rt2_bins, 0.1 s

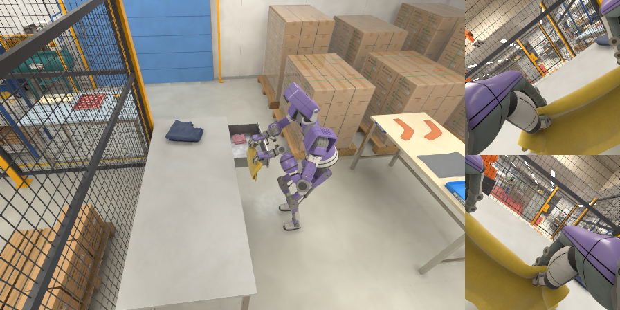R 454 -88 982, 44 4 -90, 90 7 44, 4, tips 15 30 126, 25 48 125, 5 51 125, -12 48 122. L 452 87 982, 44 -2 -90, -90 6 -44, 6, tips 16 -36 124, 22 -56 125, 5 -58 125, -12 -53 122. Base. Camera 789 1376 2262, -9 -73 -68, -99 11 1

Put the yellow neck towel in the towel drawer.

0 128 128 128 128 128 128 255 128 128 128 128 128 128 128 128 128 128 128 128 128 128 128 128 128 128 255 128 128 128 128 128 128 128 128 128 128 128 128 128 116 128
